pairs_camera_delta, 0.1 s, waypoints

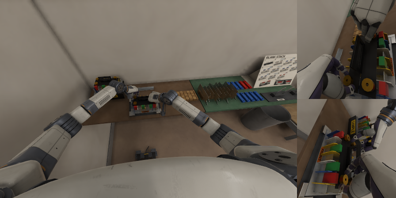R 43 18 785, 10 19 98, -96 -24 15, 13, tips 15 28 124, 15 69 125, 7 44 67, -9 40 59, -22 39 53. L -111 -13 810, 1 59 81, -72 56 -40, 13, tips 17 -27 124, 16 -68 125, 6 -44 67, -10 -40 60, -22 -39 54. Base. Head -7 53. Camera 745, 0 -60 -80

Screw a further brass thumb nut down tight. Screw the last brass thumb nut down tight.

R: position x=+1 y=+0 z=+2 rotation rx=-0.4 ry=-17.3 rz=-23.4 grip=+2 thumb thumb_x=-1 thumb_y=-1 thumb_z=+0 index index_x=+0 index_y=+0 index_z=+0 middle middle_x=+0 middle_y=+0 middle_z=+0 ring ring_x=+0 ring_y=+0 ring_z=+0 little little_x=+0 little_y=+0 little_z=+0 | L: position x=+0 y=-1 z=+1 rotation rx=+0.5 ry=-17.3 rz=-23.5 grip=+3 thumb thumb_x=-1 thumb_y=+3 thumb_z=+0 index index_x=-1 index_y=-1 index_z=+0 middle middle_x=+0 middle_y=+0 middle_z=+3 ring ring_x=+0 ring_y=+0 ring_z=+2 little little_x=+1 little_y=+0 little_z=+2 | base forward=+0 left=+0 turn_left=+0.0 | head pan=-0.2 tilt=+0.0
